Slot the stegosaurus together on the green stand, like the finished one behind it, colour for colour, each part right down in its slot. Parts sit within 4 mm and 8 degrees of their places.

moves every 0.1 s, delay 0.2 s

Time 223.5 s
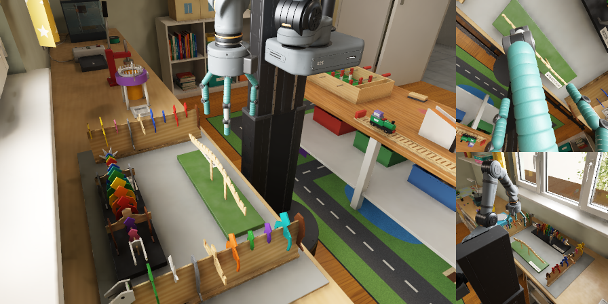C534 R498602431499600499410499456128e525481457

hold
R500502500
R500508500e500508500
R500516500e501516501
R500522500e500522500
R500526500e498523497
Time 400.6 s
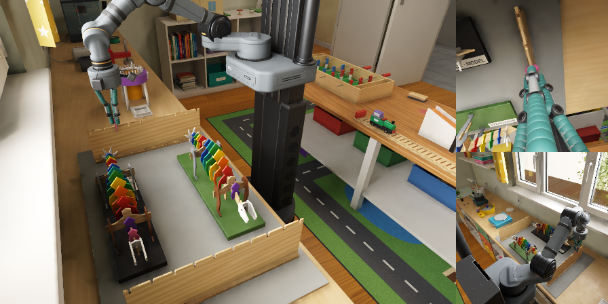C534 R393638502500600499417500556009e436535532

R515471488501494500500
R530478477501488499500
R542486466501483499500e524489485
R548493461500481500500e526491482
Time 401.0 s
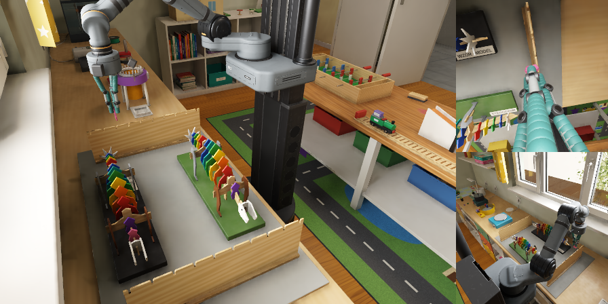C534 R398625499499600499413500550009e440528532

R550498461500480500500e526494480
R550500460500480499500
R550500459500480499500
R550500459500480499500
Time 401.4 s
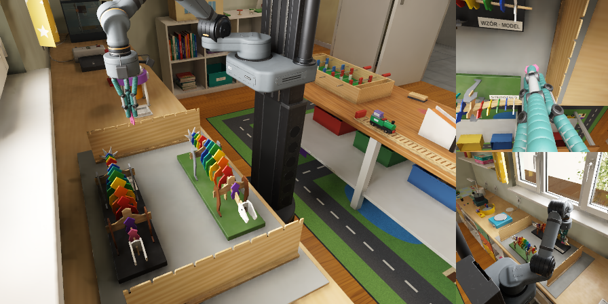C534 R419622482499600499403499523009e452524525

R550500460500480500500
R549500460500480500500
R549500460500480499500
R549500460499480499500
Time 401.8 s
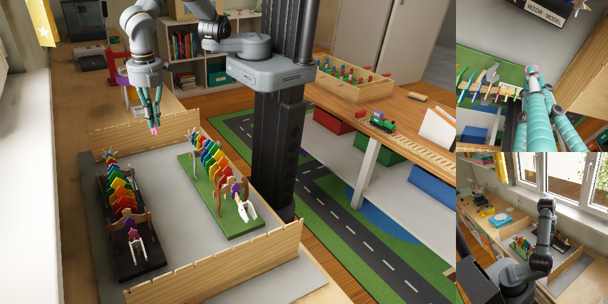C534 R438622467500600500400500497009e463523514

R550500460499480499500
R550500459499480500500
R550500459500480500500
R549501460500480500500
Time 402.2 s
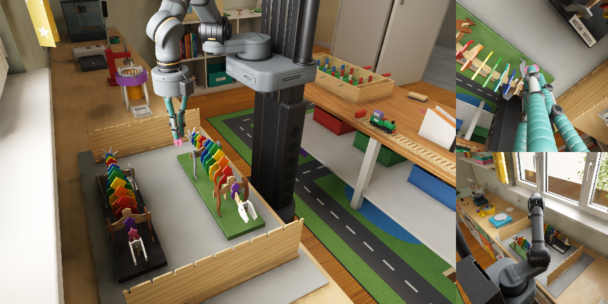C534 R462622447500600500407500463009e474525501

R549501460499480500500
R549504460499480500500
R549509460499480500500
R546518462499481500500e529529467
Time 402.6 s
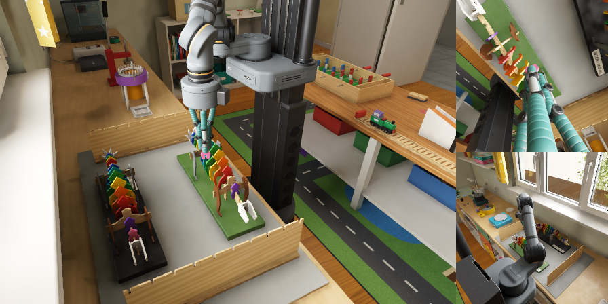C534 R484622429500600500422500437009e486530487

R541523466499484500500e527531470
R527520477499489500500
R513513488499494500500
R503506496
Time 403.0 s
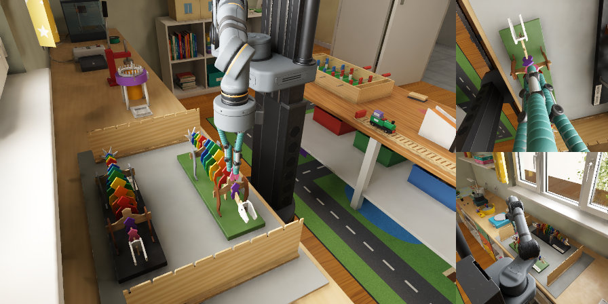C534 R503630414500600501442501419009e500541472

hold
hold
hold
R501511500
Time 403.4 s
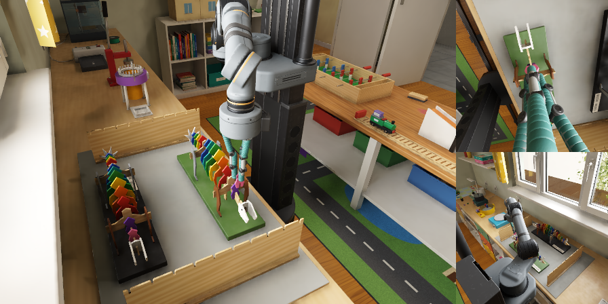C534 R505633412500600500444500417009e502544469

R501522501499500500500
R500525501
R500522500
R500518500
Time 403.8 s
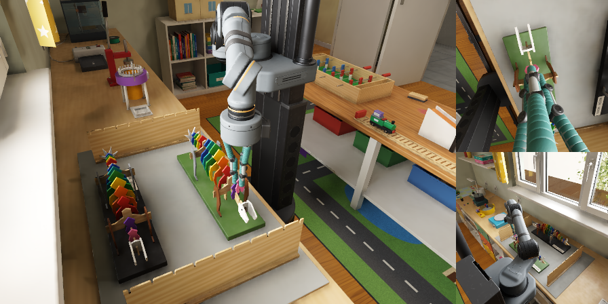C534 R505639412500600499444499417009e502546469

R500515500
R500514500
R500514500
R500511499
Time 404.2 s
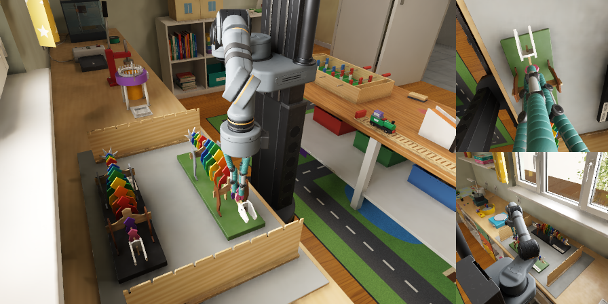C534 R505646412500600499444499417009e502551468

R500509500
hold
R500501500
hold
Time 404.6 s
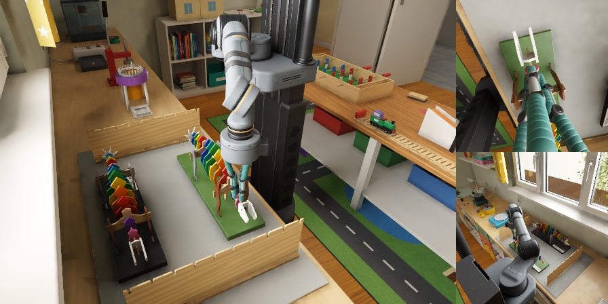C534 R505651412500600499444499417009e502554467

hold
R500500500500500500511
hold
hold
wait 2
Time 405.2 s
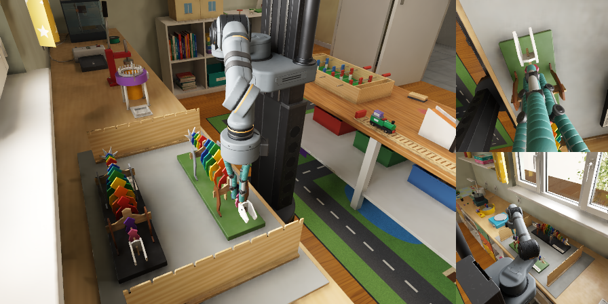C534 R505651412500600499444499417015e502554467

hold
R500496500
R500488500
R500477500
R499467500
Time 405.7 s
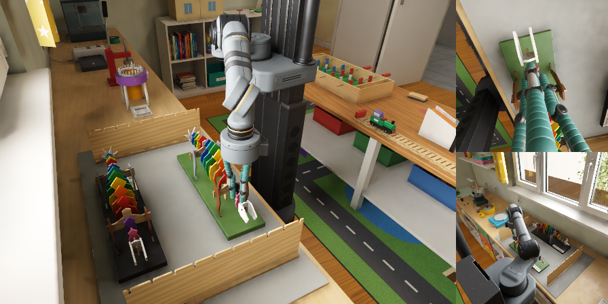C534 R505650412500600499444499417020e502554467

R500466500
R500473501
R500484501
hold
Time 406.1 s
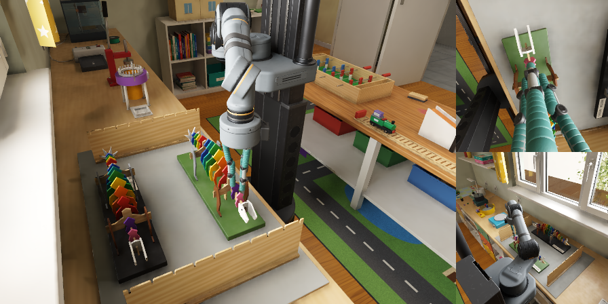C534 R505638412500600498444499417020e502546469

hold
hold
hold
R500491500500500500540
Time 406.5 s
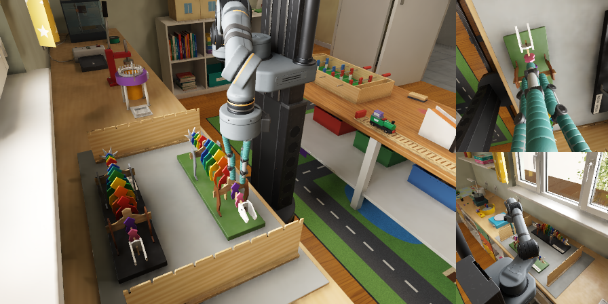C534 R505634412500600499444499417020e502544470

R500480500500500500540
R500469500500500500540
R501462500500500500540
R500459500500500500540
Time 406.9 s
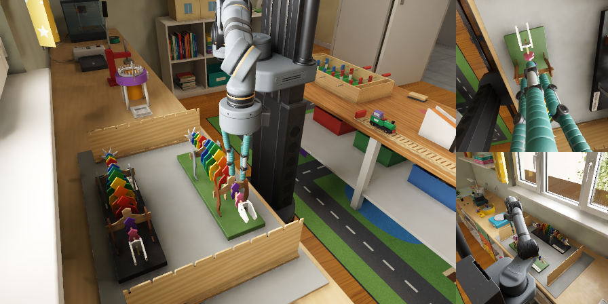C534 R505628412500600499444499417027e502542471

R500460500501500500540
R500467500501500500540
R501477500501500500540
R500489500500500500540
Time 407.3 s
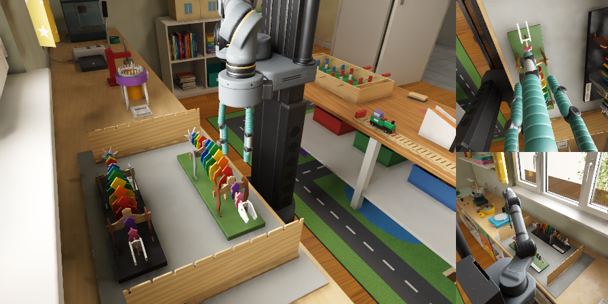C534 R505611412501600498444499417062e503534472

R500497500500500500540
R500500500500500500540
R500501500500500500535
hold
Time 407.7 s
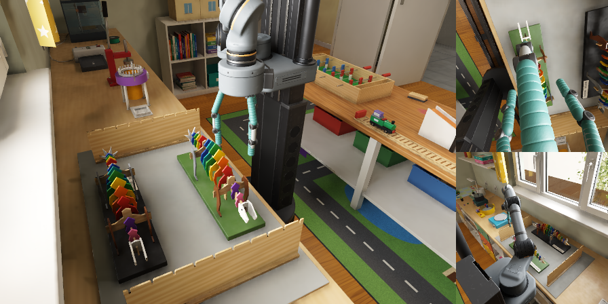C534 R505606413501600499444499417098e504532472

hold
hold
hold
hold
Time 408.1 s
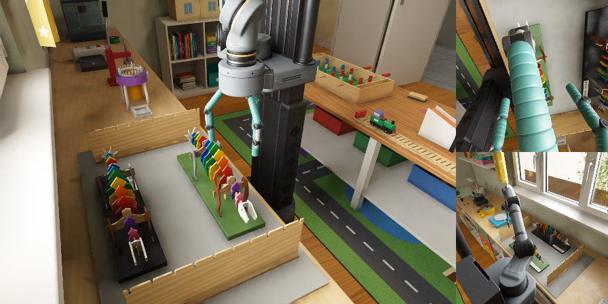C534 R505606413501600498444499417128e504532472

hold
hold
hold
hold
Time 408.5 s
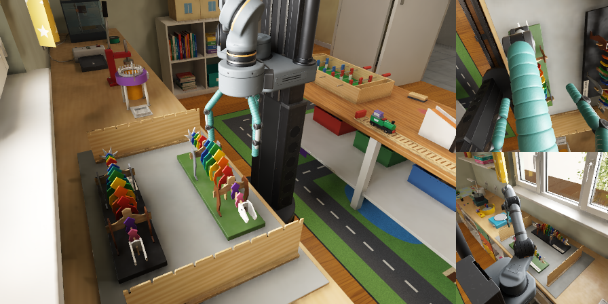C534 R505606413501600498444499417128e504532472

hold
hold
hold
hold
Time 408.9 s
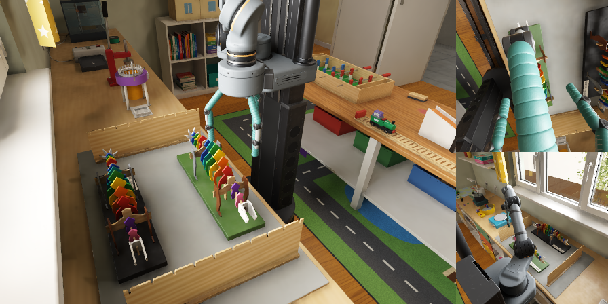C534 R505606413501600499444499417128e504532472

done
